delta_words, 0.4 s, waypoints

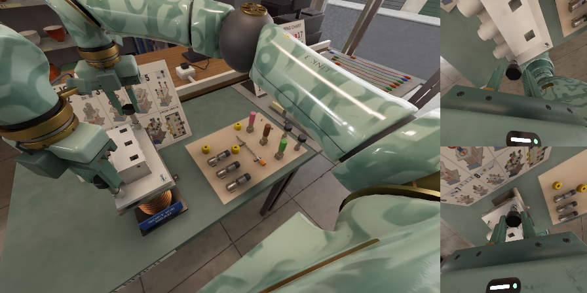R -240 274 362, -1 100 0, 95 1 31, 29. L -214 270 154, 0 100 0, 98 0 -21, 40. Base. Camera 519, 0 76 65, 100 0 0

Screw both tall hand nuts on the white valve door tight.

R down 1 away 1 cw 1 close 29 L down 3 cw 1 B500500500
